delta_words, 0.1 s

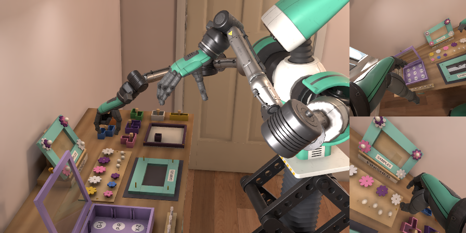R -228 712 1443, -3 100 -1, -100 -3 5, 29, tips 15 16 124, 15 77 125, 6 43 75, -10 41 66, -21 39 60. L 33 430 1083, 0 100 0, 99 0 15, 96, tips 15 12 123, 21 -106 124, 4 -106 125, -13 -107 122, -28 -104 102. Camera 1617, 1 41 91, 100 -2 0

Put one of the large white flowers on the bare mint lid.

R left 3 down 21 near 1 cw 1 open 1t500499500i500501500m500500500r500500500l499500500 L near 1 tipaway 0
